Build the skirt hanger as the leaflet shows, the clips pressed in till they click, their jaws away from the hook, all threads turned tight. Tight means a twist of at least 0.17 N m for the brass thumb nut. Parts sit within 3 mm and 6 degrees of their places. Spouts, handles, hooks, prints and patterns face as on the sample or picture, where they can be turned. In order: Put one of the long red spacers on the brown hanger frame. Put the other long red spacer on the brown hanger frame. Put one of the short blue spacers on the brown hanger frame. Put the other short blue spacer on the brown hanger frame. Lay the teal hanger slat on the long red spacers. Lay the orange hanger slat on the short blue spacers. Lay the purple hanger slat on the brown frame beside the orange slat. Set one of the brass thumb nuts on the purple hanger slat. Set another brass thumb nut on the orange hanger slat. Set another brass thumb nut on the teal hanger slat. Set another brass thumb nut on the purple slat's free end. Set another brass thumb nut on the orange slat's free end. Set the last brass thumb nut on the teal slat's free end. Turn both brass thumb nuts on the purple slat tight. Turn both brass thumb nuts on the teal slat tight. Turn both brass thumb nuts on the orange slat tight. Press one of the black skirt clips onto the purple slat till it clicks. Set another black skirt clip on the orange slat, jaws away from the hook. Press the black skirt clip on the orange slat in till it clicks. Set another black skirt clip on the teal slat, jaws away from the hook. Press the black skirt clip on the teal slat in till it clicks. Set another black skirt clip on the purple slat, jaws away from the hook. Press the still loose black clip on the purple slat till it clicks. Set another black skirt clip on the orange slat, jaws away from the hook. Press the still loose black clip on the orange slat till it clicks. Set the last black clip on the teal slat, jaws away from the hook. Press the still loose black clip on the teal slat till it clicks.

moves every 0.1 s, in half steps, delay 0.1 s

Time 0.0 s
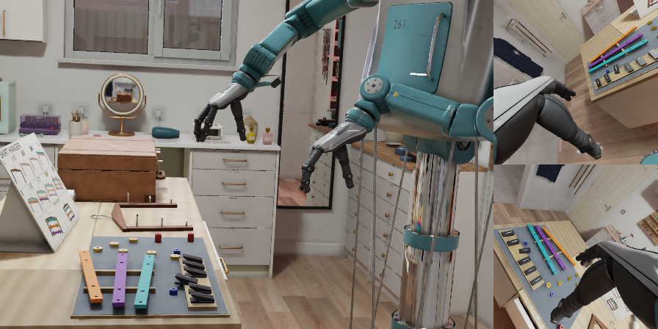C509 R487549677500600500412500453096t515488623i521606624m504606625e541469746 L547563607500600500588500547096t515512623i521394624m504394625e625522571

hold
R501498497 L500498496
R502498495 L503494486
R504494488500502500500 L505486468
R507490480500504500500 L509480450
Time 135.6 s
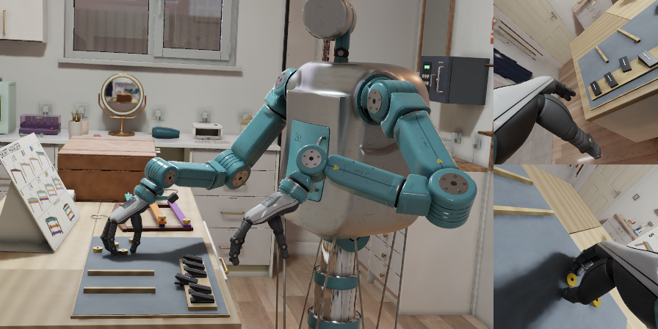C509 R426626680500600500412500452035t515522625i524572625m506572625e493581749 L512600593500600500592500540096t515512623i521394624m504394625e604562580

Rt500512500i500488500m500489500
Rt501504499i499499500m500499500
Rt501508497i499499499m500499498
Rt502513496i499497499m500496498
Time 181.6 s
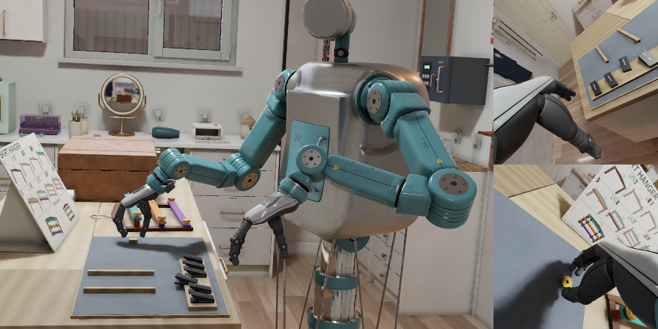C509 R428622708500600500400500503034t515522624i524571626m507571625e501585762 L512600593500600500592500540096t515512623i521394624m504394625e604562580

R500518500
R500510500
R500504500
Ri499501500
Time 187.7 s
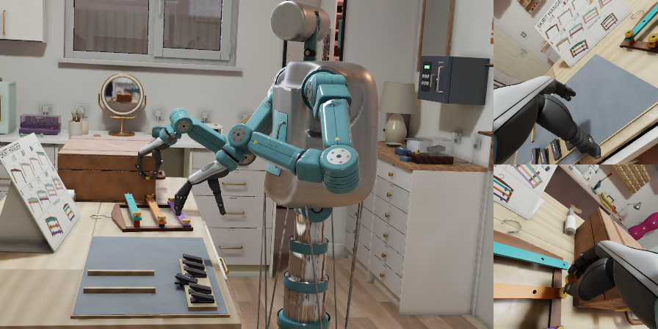C509 R421602824500600500403500525017t514531624i523562625m506564625e500581858 L475600691500600500599500515096t515512623i521394624m504394625e560562654

R441512507500476500500
R435514509500474500500
R445514508501478502500
R459512505499482503500
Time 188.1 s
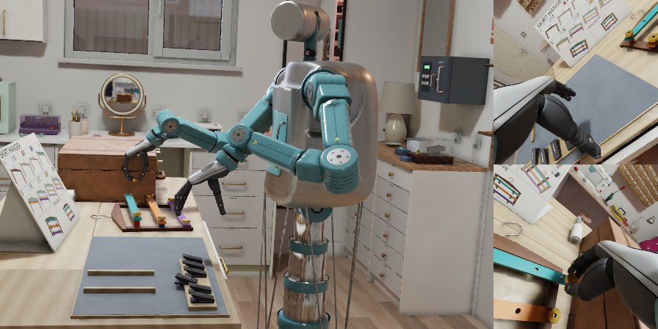C509 R410605825501600500401501510016t514532624i524563625m506564625e495577858 L475600690500600500599500515096t515512623i521394624m504394625e560562654

R477512502
R490512502500496500500
hold
R499504498
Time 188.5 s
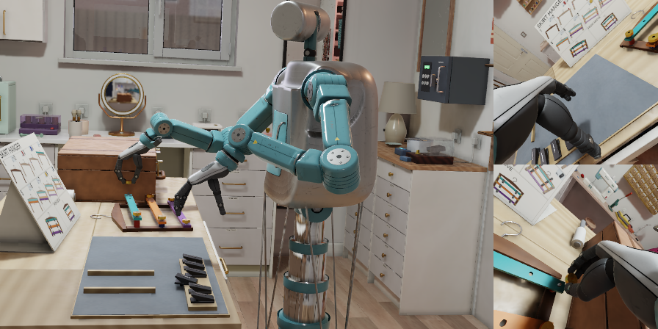C509 R405607826500600500400500502016t514532624i524563625m506564625e492575858 L475600690500600500599500515096t515512623i521394624m504394625e560562654

hold
hold
hold
R502506499
R502512499t502511497i499495499m500492497
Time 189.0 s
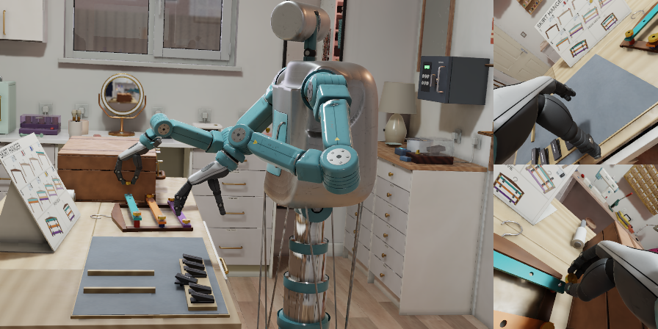C509 R404608825500600500400500502016t514532624i524563625m506564625e492575858 L475600690500600500599500515096t515512623i521394624m504394625e560562654

R502522499
R502526499
R501524497
R500516500
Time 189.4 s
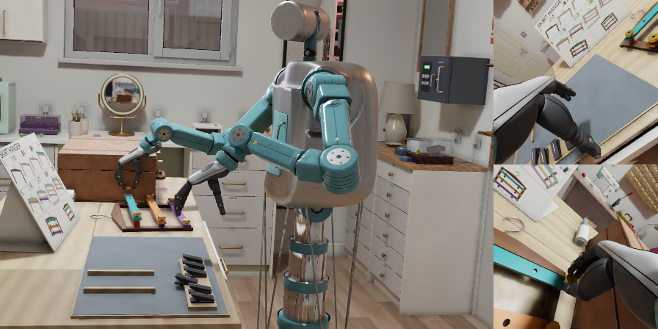C509 R405612825500600500400500502016t515531624i524562625m507563625e493576857 L475600690500600500599500515096t515512623i521394624m504394625e560562654

R500512500
R500510500
R500510500
R500508500
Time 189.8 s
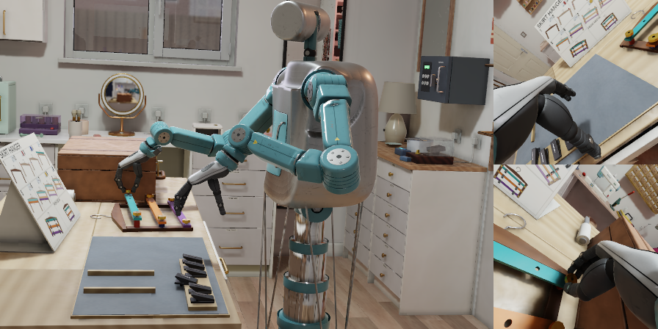C509 R405615825500600500400500502016t515531624i524562625m507563625e494576857 L475600690500600500599500515096t515512623i521394624m504394625e560562654

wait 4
Li501500500
Li502500500m501500500
Lm502500500
Li502500500
hold
hold
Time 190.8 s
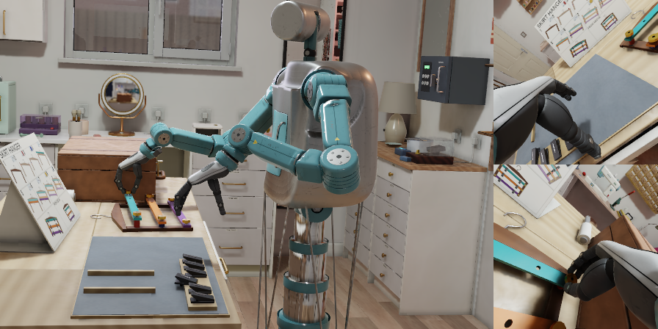C509 R405616825500600500400500502016t515531624i524562625m507563625e494577857 L475600690500600500599500515096t515512623i524395624m506394625e560562654

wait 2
R500502500t500506499i499497499m500496499 Lt500495501i500508501m500506500
Rt499500500i500499500m500499500 Lt500490501i500514501m500511500
Rt500499500i500501500m500501500 Lt500489501i500514500m500512500
R502498499t500499500i500502500m500502500 Lt500487500i500511500m500512500
